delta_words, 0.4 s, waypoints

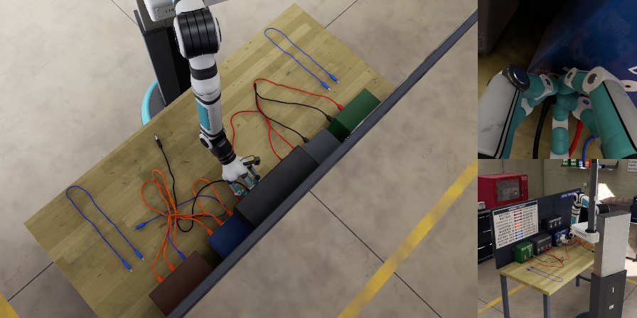R 92 1295 296, 53 58 -61, -84 25 -49, 6, tips 0 -10 142, 10 -3 143, 3 7 142, -6 14 144, -13 -11 143. Base. Camera 1351, 4 95 31, 100 -4 0

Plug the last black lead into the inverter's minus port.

R left 7 up 5 away 8 tipaway 0 open 43t500479505i523492505m515518505r484514504l482501504 B500500500
